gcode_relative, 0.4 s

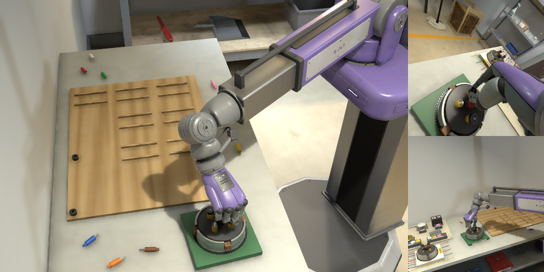R 626 295 950, -1 0 -100, -16 99 0, 0, tips 16 36 121, 16 62 122, 7 32 70, -8 29 64, -17 31 56. Base. Camera 997 916 1847, -32 -67 -67, -90 43 0

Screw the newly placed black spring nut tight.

G91 G1 X-0.6 Y0.1 Z0.3 A-0.2 B0.0 C-23.2 S0.0
